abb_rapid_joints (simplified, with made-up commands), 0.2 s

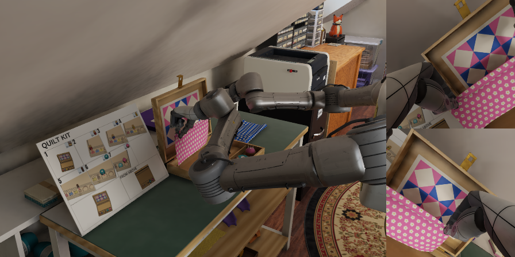R joints 46 52 -46 104 21 -63 61, 768 -265 176, 33 0 -94, 94 0 33, 0, tips 18 47 134, 17 62 135, 7 49 68, -11 47 60. L joints 63 15 -60 84 8 -81 74, 769 -59 176, 33 1 -94, -94 0 -33, 0, tips 17 -42 135, 18 -57 136, 7 -49 68, -11 -47 60. Torso joints 676. Base. Camera 30 950 738, 51 -76 -40, -83 -56 0
T_ROB_R: MoveAbsJ [45.5,51.6,-46.5,103.6,20.7,-63.0,61.4], v10, fine, tool0;
T_ROB_R: g_MoveTo 0.0;
T_ROB_R: Set_thumb [18.0,47.4,134.1];
T_ROB_R: Set_index [17.1,62.3,135.4];
T_ROB_R: Set_middle [7.4,48.6,67.6];
T_ROB_R: Set_ring [-10.7,46.9,60.3];
T_ROB_L: MoveAbsJ [62.9,15.4,-59.9,84.4,8.2,-80.7,73.7], v10, fine, tool0;
T_ROB_L: g_MoveTo 0.0;
T_ROB_L: Set_thumb [17.0,-42.0,135.4];
T_ROB_L: Set_index [17.7,-57.2,136.1];
T_ROB_L: Set_middle [7.0,-49.0,67.5];
T_ROB_L: Set_ring [-10.9,-46.9,60.3];
Set_torso [676.2];
Set_base [0.0,0.0,0.0];

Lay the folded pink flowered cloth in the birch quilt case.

T_ROB_R: MoveAbsJ [42.4,54.1,-44.9,99.6,19.2,-54.2,60.2], v300, fine, tool0;
T_ROB_R: Set_thumb [21.8,81.7,115.7];
T_ROB_R: Set_index [24.1,28.2,117.4];
T_ROB_R: Set_middle [7.3,48.5,67.5];
T_ROB_R: Set_ring [-10.7,47.0,60.3];
T_ROB_L: MoveAbsJ [64.9,9.7,-62.8,75.2,4.2,-75.8,77.2], v300, fine, tool0;
T_ROB_L: Set_thumb [22.1,-81.0,115.9];
T_ROB_L: Set_index [25.6,-19.1,114.6];
T_ROB_L: Set_middle [7.0,-48.1,68.1];
T_ROB_L: Set_ring [-10.9,-47.0,60.4];
Set_base [-0.1,0.1,0.0];
